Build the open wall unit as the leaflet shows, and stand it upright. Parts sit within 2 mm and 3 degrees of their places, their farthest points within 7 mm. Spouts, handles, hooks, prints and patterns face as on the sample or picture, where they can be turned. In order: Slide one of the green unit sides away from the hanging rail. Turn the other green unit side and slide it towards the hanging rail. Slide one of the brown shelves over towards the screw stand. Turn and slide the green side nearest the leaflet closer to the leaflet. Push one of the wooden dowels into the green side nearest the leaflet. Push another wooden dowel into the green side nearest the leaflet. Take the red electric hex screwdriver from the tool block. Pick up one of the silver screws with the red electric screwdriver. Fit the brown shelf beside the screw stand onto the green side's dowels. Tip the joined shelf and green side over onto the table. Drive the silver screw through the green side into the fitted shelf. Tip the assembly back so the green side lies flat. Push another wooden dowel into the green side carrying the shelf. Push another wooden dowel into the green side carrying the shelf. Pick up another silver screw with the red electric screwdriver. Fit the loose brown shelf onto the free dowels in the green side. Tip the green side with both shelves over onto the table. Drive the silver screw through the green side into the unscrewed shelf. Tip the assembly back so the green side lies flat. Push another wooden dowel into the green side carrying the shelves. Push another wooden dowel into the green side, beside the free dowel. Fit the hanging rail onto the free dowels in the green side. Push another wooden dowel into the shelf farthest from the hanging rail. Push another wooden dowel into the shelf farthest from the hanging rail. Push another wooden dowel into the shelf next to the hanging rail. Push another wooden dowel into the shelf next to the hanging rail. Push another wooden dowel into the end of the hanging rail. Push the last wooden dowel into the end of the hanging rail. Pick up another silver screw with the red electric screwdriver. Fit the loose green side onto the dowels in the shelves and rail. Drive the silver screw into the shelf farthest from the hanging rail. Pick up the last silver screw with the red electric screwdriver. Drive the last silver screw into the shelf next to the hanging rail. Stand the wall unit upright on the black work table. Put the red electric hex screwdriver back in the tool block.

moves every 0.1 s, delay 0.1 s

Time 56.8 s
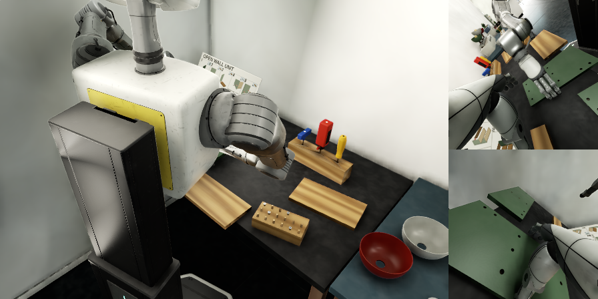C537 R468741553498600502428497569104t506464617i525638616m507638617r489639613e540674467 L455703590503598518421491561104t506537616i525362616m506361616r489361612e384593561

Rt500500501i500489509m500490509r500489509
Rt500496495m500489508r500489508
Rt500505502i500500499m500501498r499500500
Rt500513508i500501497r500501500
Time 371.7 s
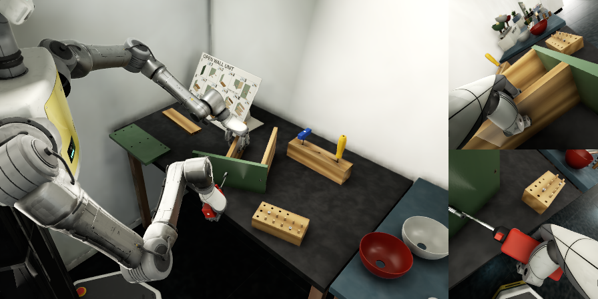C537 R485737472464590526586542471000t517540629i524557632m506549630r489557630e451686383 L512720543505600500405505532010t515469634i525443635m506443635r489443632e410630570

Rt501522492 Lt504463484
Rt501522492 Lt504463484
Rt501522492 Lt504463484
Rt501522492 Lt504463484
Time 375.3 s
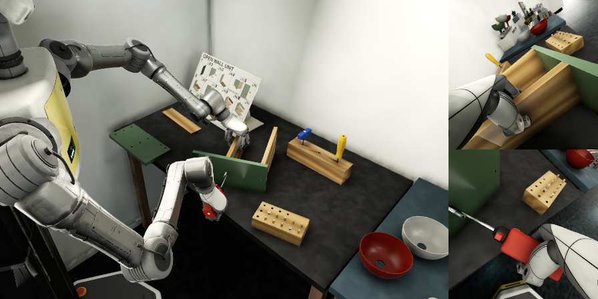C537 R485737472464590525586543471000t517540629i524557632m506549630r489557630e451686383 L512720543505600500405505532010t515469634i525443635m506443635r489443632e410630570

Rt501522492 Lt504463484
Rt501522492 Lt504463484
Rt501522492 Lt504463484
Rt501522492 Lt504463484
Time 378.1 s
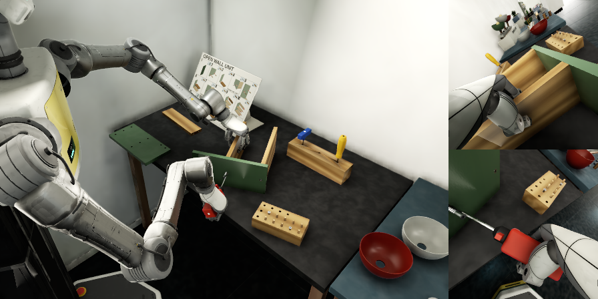C537 R485737472464590525586543471000t517540629i524557632m506549630r489557630e451686383 L512720543505600500405505532010t515469634i525443635m506443635r489443632e410630570

Rt501522492 Lt504463484
Rt501522492 Lt504463484
Rt501522492 Lt504463484
Rt501522492 Lt504463484
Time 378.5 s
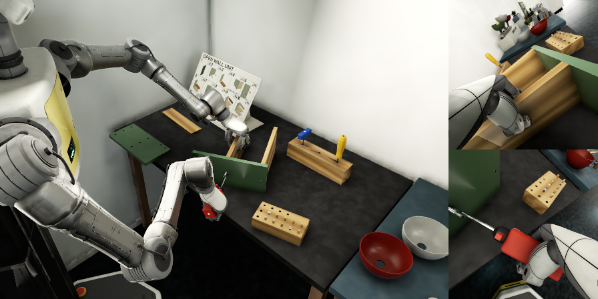C537 R485737472464590525586543471000t517540629i524557632m506549630r489557630e451686383 L512720543505600500405505532010t515469634i525443635m506443635r489443632e410630570

Rt501522492 Lt504463484
Rt501522492 Lt504463484
Rt501522492 Lt504463484
Rt501522492 Lt504463484
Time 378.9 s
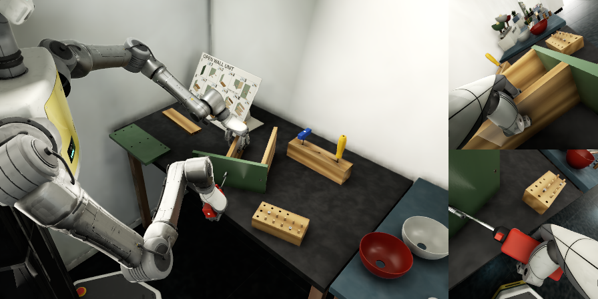C537 R485737472464590525586543471000t517540629i524557632m506549630r489557630e451686383 L512720543505600500405505532010t515469634i525443635m506443635r489443632e410630570

Rt501522492 Lt504463484
Rt501522492 Lt504463484
Rt501522492 Lt504463484
Rt501522492 Lt504463484
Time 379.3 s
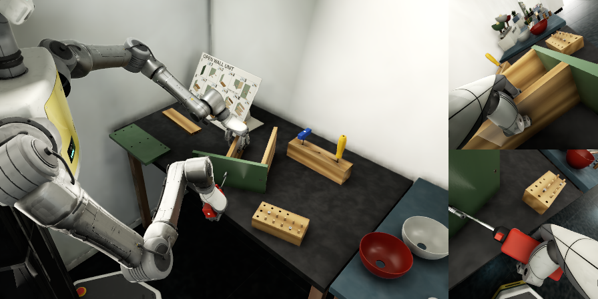C537 R485737472464590525586543471000t517540629i524557632m506549630r489557630e451686383 L512720543505600500405505532010t515469634i525443635m506443635r489443632e410630570

Rt501522492 Lt504463484
Rt501522492 Lt504463484
Rt501522492 Lt504463484
Rt501522492 Lt504463484
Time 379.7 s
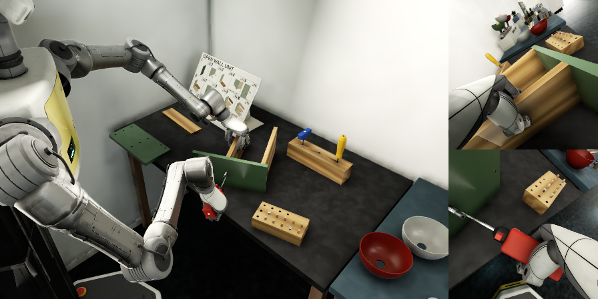C537 R485737472464590525586543471000t517540629i524557632m506549630r489557630e451686383 L512720543505600500405505532010t515469634i525443635m506443635r489443632e410630570

Rt501522492 Lt504463484
Rt501522492 Lt504463484
Rt501522492 Lt504463484
Rt501522492 Lt504463484
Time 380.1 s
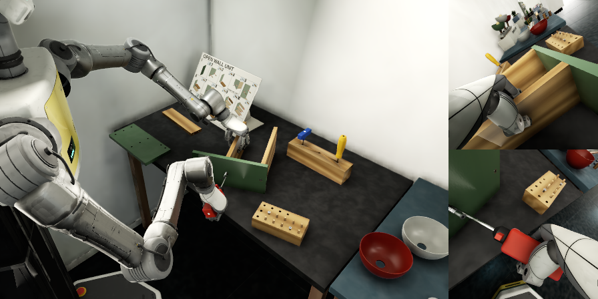C537 R485737472464590525586543471000t517540629i524557632m506549630r489557630e451686383 L512720543505600500405505532010t515469634i525443635m506443635r489443632e410630570

Rt501522492 Lt504463484
Rt501522492 Lt504463484
R501497504t501522492 Lt504463484
R501497502t501522492 Lt504463484
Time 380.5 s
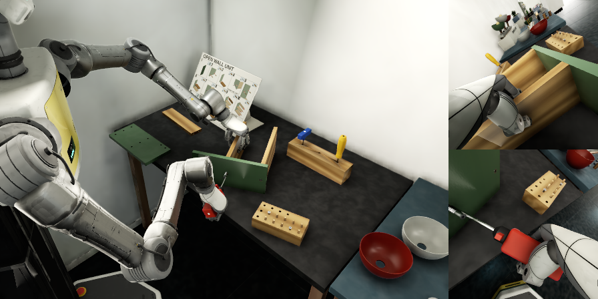C537 R485737472464590525586543471000t517540629i524557632m506549630r489557630e451686383 L512720543505600500405505532010t515469634i525443635m506443635r489443632e410630570

R501497500t501522492 Lt504463484
R500497498t501522492 Lt504463484
R500498496t501522492 Lt504463484
R499498494t501522492 Lt504463484
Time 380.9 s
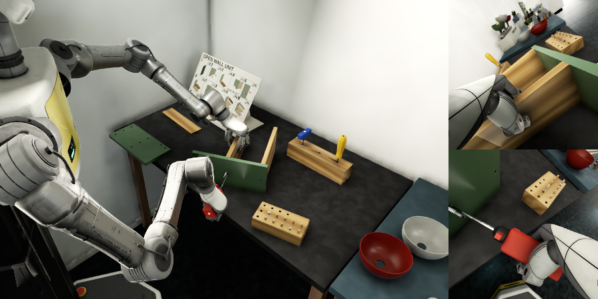C537 R486736471463590524586543471000t517540629i524557632m506549630r489557630e451686382 L512720543505600500405505532010t515469634i525443635m506443635r489443632e410630570

R498498492t501522492 Lt504463484
R497499490t501522492 Lt504463484
R496499489t501522492e504499489 Lt504463484
R496499489t501522492e508497487 Lt504463484
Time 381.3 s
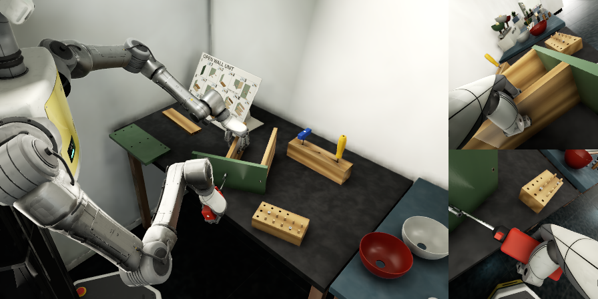C537 R485736468463590524586543471000t517540629i524557632m506549630r489557630e451686380 L512720541505600499405505532010t515469634i526443635m506443635r489443632e410630570

R497499490t501522492e508496488 Lt504463484
R498499492t501522492e505497491 Lt504463484
R497499493t501522492e502499493 Lt504463484
R497499495t501522492 Lt504463484
